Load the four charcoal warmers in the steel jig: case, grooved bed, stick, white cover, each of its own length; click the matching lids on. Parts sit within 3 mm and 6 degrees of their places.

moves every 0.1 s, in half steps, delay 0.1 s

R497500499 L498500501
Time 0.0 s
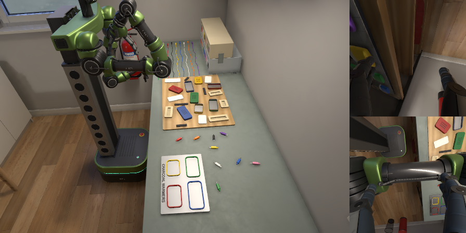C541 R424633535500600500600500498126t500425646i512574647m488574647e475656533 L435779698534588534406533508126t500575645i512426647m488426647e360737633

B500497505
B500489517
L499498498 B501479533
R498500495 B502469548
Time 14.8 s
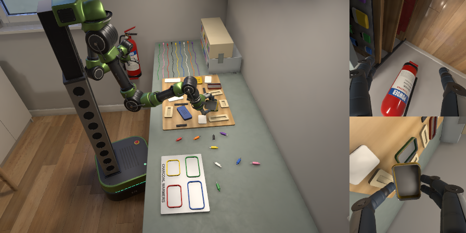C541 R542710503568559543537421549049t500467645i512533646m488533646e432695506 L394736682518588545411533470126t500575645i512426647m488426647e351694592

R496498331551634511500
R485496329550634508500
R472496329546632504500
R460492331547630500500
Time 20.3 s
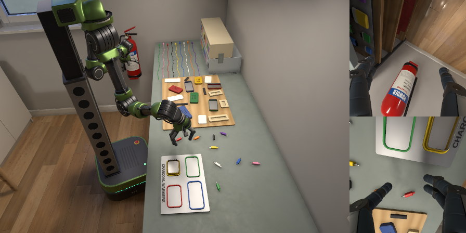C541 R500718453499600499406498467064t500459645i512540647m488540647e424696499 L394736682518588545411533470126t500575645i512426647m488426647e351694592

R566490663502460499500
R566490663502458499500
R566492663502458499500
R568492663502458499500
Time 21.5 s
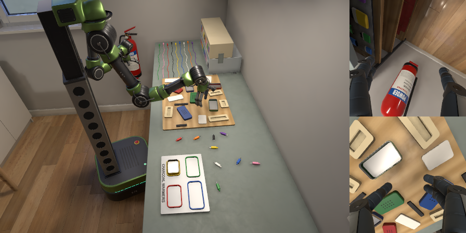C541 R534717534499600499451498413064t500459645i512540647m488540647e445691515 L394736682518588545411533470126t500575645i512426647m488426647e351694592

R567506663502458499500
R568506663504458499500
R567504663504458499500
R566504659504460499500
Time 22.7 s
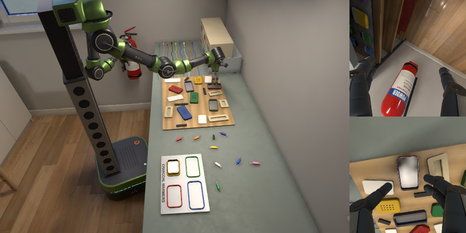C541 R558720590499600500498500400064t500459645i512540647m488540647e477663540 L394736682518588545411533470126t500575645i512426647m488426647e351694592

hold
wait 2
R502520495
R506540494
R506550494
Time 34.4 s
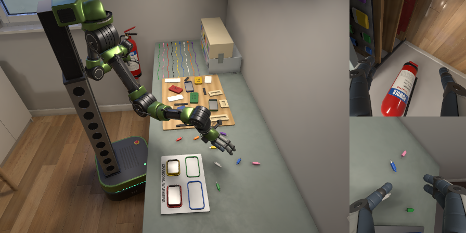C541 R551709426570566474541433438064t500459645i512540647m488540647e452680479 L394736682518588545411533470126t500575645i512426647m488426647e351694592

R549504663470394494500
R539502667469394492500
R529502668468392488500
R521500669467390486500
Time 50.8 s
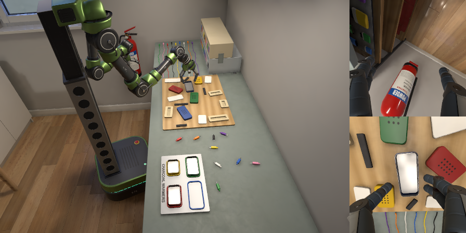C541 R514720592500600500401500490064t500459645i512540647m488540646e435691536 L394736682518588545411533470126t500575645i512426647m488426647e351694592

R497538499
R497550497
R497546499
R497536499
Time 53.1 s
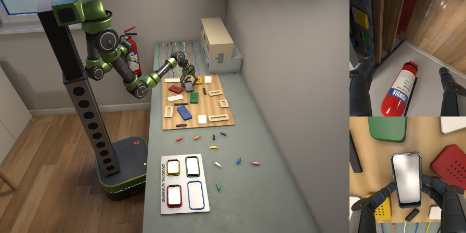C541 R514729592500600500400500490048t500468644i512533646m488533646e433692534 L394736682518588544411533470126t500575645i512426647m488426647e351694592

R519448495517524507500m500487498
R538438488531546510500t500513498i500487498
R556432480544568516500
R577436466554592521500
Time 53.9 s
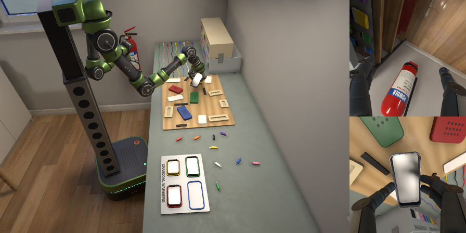C541 R530713586498592540416477550049t500467645i512533646m488532646e445688533 L394736682518588544411533470126t500575645i512426647m488426647e351694592

R605488385551628530500
R600494370547626530500i500491498
R594498360542624527500t500512498i500490498
R584502350539620526500
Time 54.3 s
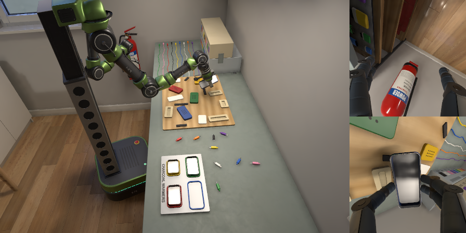C541 R547711570520577560471446579049t500467645i512533647m488533646e453686527 L394736682518588545411533470126t500575645i512426647m488426647e351694592

R576502345534616524500
R567500339532612523500
R558500337528608520500
R548498334526604518500
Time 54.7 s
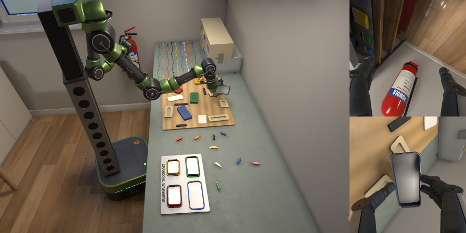C541 R561711546548570553530431566049t500467645i512533647m488533646e458684519 L394736682518588545411533470126t500575645i512426647m488426647e351694592

R539498333523600517500
R530498332522598513500
R523498330521596511500
R516498328520596510500
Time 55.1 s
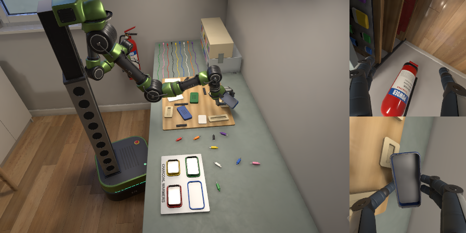C541 R569711519565570530564429528049t500467645i512533647m488533646e461682511 L394736682518588545411533470126t500575645i512426647m488426647e351694592

R508496329522594507500
R500496330521594505500
R494494330520594503500
R485494329520594501500
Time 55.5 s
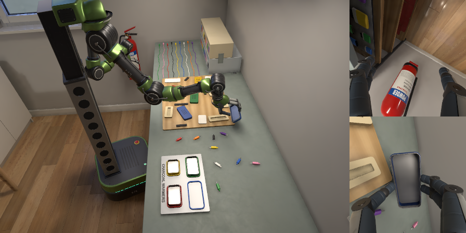C541 R572711487570572498569432477049t500467645i512533647m488533646e464679500 L394736682518588545411533470126t500575645i512426647m488426647e351694592

R477494330521594499500
R469492333523594498500
R461494333524596496500
R453494334524598496500
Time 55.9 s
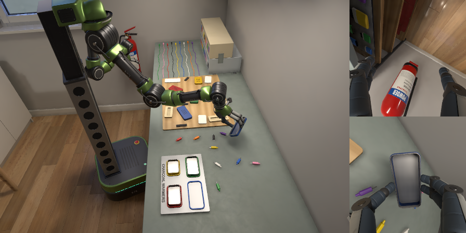C541 R570710462563573475551436442049t500467645i512533647m488533646e464678494 L394736682518588545411533470126t500575645i512426647m488426647e351694592

R445496337526598495500
R436494340529600492500
R426498344531602491500
R416500350535606490500
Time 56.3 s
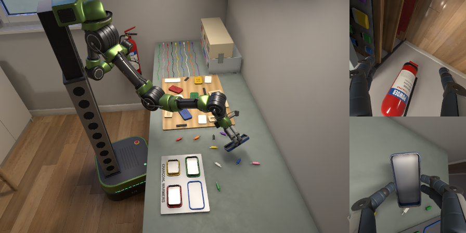C541 R560710432543578454503448415049t500467645i512533647m488533646e462675482 L394736682518588545411533470126t500575645i512426647m488426647e351694592

R406502353537608491500
R396506361543612489500
R387514369548616487500
R380526380555620487500
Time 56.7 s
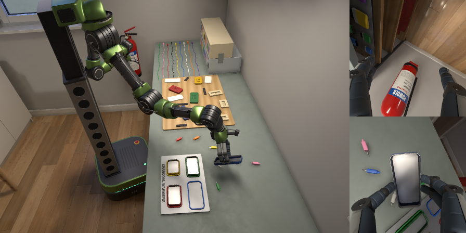C541 R547711411521585452456465418049t500467645i512533647m488533646e460673474 L394736682518588545411533470126t500575645i512426647m488426647e351694592

R376542392559620487500
R380550409560612489500
R389552429557600488500
R409538450548580491500t500511498i500491498
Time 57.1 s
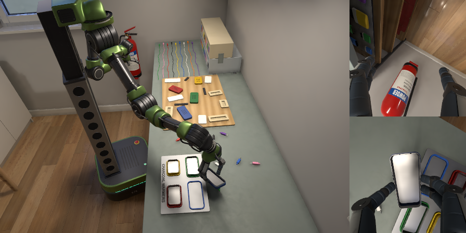C541 R528717392502597474411490456049t500467645i512533647m488533646e454670463 L394736682518588545411533470126t500575645i512426647m488426647e351694592

R431522468538562493500
R458506483524538496500
hold
R491498499
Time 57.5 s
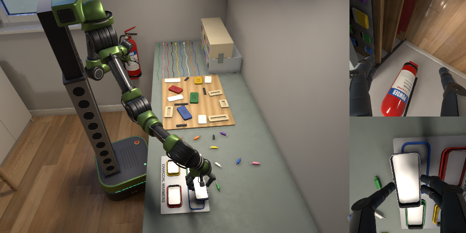C541 R515723386500600498400500493049t500467645i512533647m488533646e448669457 L394736682518588545411533470126t500575645i512426647m488426647e351694592

hold
hold
R498498501500500500500
R496498499
R488502491501500502500
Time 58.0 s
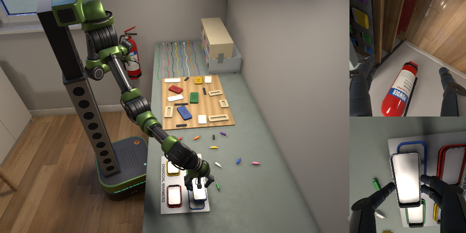C541 R515723386501600499400501496049t500467645i512533647m488533646e448669457 L394736682518588545411533470126t500575645i512426647m488426647e351694592

R481508482499500504500
R479516478500500506500
R480522480498500507500
R487520488
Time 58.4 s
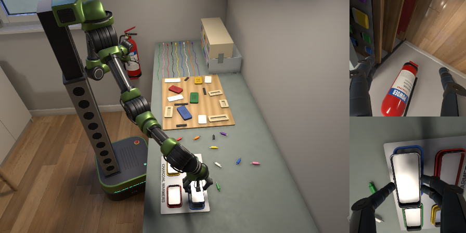C541 R512725383498600500400498496049t500467645i512533647m488533646e448667455 L394736682518588545411533470126t500575645i512426647m488426647e351694592

R492518495
R496516499
R496514499
hold
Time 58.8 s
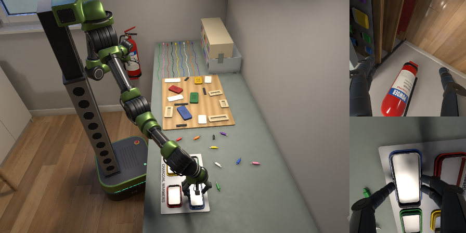C541 R511729382497600499400497496049t500467645i512533647m488533646e448666454 L394736682518588545411533470126t500575645i512426647m488426647e351694592

R498504501
hold
hold
hold
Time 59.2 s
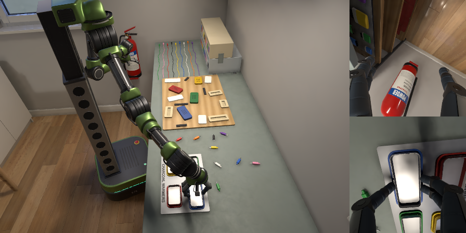C541 R511729382497600499400496496049t500467645i512533647m488533646e448665453 L394736682518588545411533470126t500575645i512426647m488426647e351694592

hold
hold
R497496503
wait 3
R499498503t500509499i500492499m500493499
Rt500503500i500497500m500498500
Rt500499500i500501500m500501500
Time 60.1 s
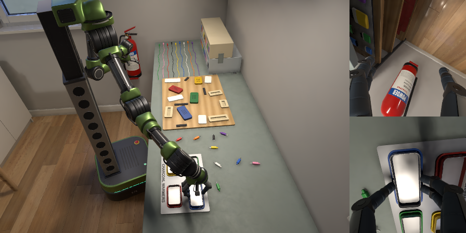C541 R511729382497600499400497496049t500466645i512533647m488533646e448666454 L394736682518588545411533470126t500575645i512426647m488426647e351694592

Rt500498500i500502500m500502500
Rt500497500i500503500m500503500
Rt500496500i500504500m500504500
R496494501t500495500i500506500m500505500
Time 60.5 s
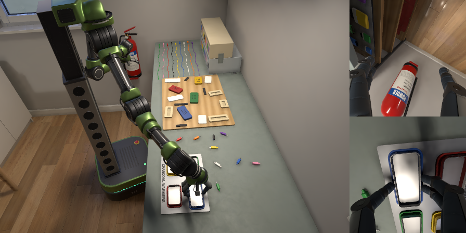C541 R511729382497600499400497496054t500464645i512535647m488535647e448666454 L394736682518588545411533470126t500575645i512426647m488426647e351694592

R498488501t500496500
R503472501496494499500t500497500i500503500m500503500
R513454502487482500500
R536434504474460503500
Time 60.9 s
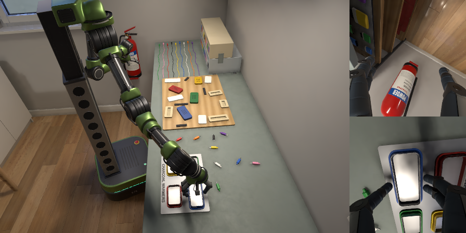C541 R512727382497600498400497494064t500459645i512540647m488540647e448666454 L394736682518588545411533470126t500575645i512426647m488426647e351694592

R560422508457436505500
R585426518445410507500
R603440533438392510500
R615454552438380510500
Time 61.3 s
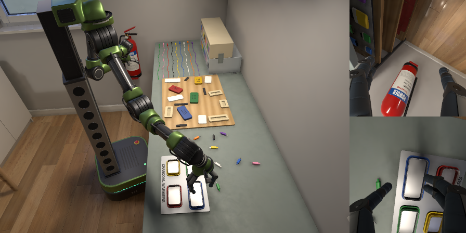C541 R519717382498598478406491467064t500459645i512540647m488540647e452667457 L394736682518588545411533470126t500575645i512426647m488426647e351694592

R621466571442374510500
R621474592448370508500
R619482610452368509500
R610488628458372507500
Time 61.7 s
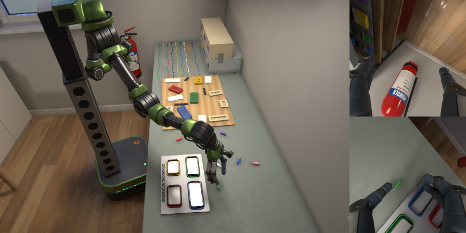C541 R539711391518586452447467422064t500459645i512540647m488540647e458668464 L394736682518588545411533470126t500575645i512426647m488426647e351694592

R603492637464376507500
R591494646470380505500
R581496652474384503500
R570498658477386500500
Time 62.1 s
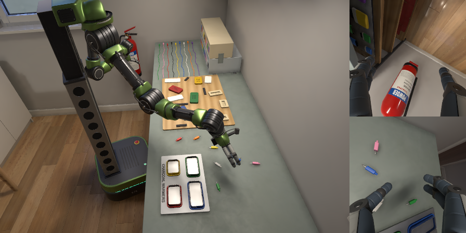C541 R557709412548577457509447415064t500459645i512540647m488540647e463669472 L394736682518588545411533470126t500575645i512426647m488426647e351694592

R560500661478388499500
R553500664480390497500
R545502665478390493500
R535502668480390490500
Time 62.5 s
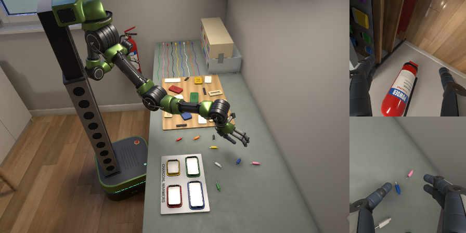C541 R569710438567573484554438444064t500459645i512540647m488540647e467670480 L394736682518588545411533470126t500575645i512426647m488426647e351694592

R527502669481390488500
R521502669479388484500
R515500671478386480500
R509500671474382475500
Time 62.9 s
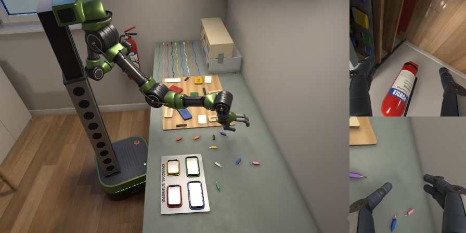C541 R574710466570569519571430491064t500459645i512540647m488540647e469671487 L394736682518588545411533470126t500575645i512426647m488426647e351694592

R503500671470378470500
R497500667464374466500
R491498663461372463500
R487496652456372461500
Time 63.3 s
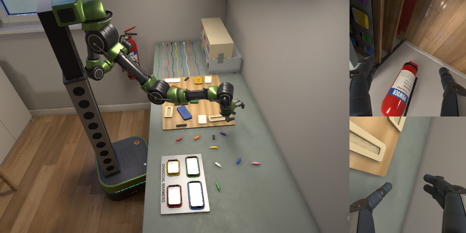C541 R576711497553565555541424550064t500459645i512540647m488540647e471673498 L394736682518588545411533470126t500575645i512426647m488426647e351694592

R485494640453372459500
R481494624449374459500
R480498609445376458500
R482512596441378460500
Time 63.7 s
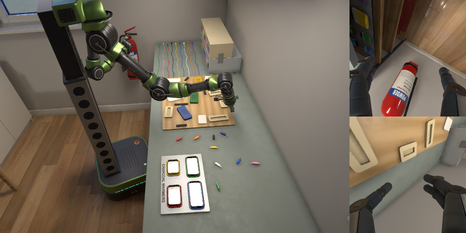C541 R573710520523572565478439576064t500459645i512540647m488540647e471674507 L394736682518588545411533470126t500575645i512426647m488426647e351694592

R481528583435378462500
R484542572432380465500
R484548561429382468500
R486542550428392473500
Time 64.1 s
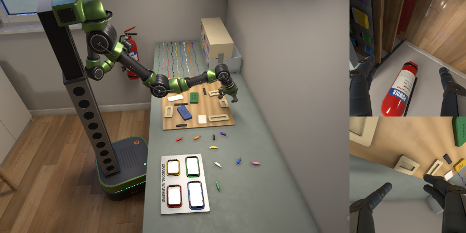C541 R570714532504588548426470561064t500459645i512540647m488540647e470676514 L394736682518588545411533470126t500575645i512426647m488426647e351694592

R486530539432404478500
R489514529443422484500
R490504520456440490500
R493500511473462495500
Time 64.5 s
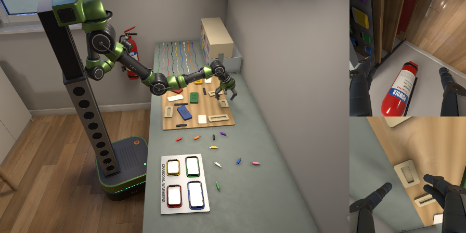C541 R568720539499600509401498512065t500459645i512540647m488540647e466678523 L394736682518588545411533470126t500575645i512426647m488426647e351694592

hold
hold
hold
hold
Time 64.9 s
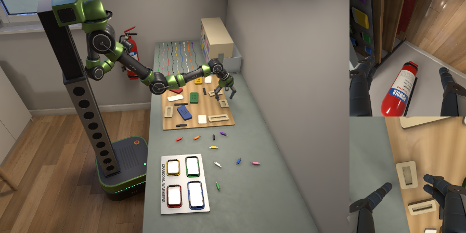C541 R568721539500600500400500500065t500459645i512540647m488540647e466678524 L394736682518588545411533470126t500575645i512426647m488426647e351694592

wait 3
R497500499
hold
hold
R497520497t500504500i500497500m500497500
R499540496t500515498i500489499m500489499
R499552496t500505500i500496500m500496500
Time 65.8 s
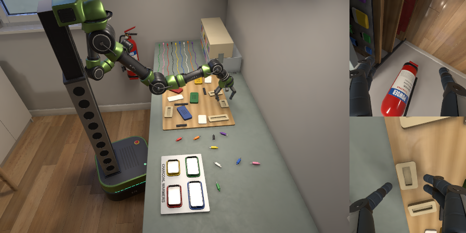C541 R567722539500600500400500500061t500461645i512539647m488539647e466678523 L394736682518588545411533470126t500575645i512426647m488426647e351694592

R499546498499500498500t500498500i500500499m500501500
R497536499t500494501i500503500m500503500
R497524499m500502500
hold
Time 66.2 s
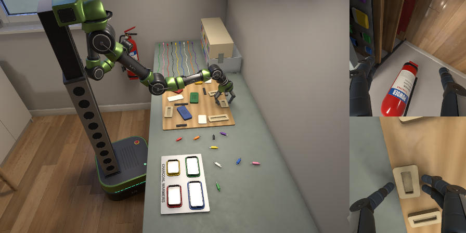C541 R567730539500600500400500500057t500463645i512536646m488536646e465679523 L394736682518588545411533470126t500575645i512426647m488426647e351694592

hold
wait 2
Rt500505500i500495500m500495500
hold
Rt500505500
